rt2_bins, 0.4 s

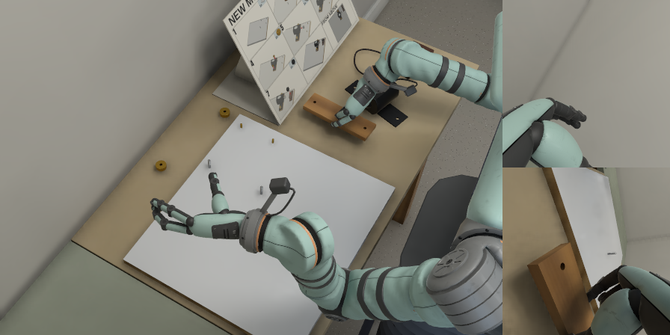R 438 -261 46, 49 -8 -87, 15 99 -1, 30, tips 13 9 105, 12 66 105, 5 37 53. L 512 283 417, 84 -52 -16, -53 -85 -1, 81, tips 13 10 103, 18 -89 104, 3 -89 105. Base. Camera 152 782 1336, 26 -52 -82, -90 -44 0

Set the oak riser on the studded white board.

0 155 176 160 129 129 131 208 128 128 128 128 128 128 128 128 128 128 128 128 128 128 128 0 128 128 128 128 128 128 128 128 128 128 128 128
